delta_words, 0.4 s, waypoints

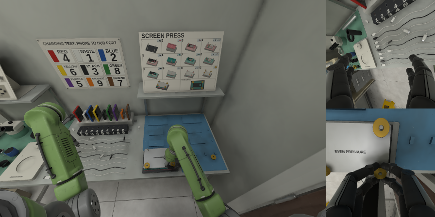R 56 652 276, -1 100 0, 99 0 10, 1, tips 19 -9 145, 18 8 145, -18 8 145, -18 -9 145. L -489 498 320, -46 86 21, 81 50 -29, 126, tips 18 74 147, 18 -74 146, -18 -74 146, -18 74 147. Base. Camera 721, 0 67 74, 100 0 0

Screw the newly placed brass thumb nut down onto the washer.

R right 0 ccw 3 open 7t499495501i500506501m500505501r500495501 L right 0t500500500i500500500m500500500r500500500 B500500500
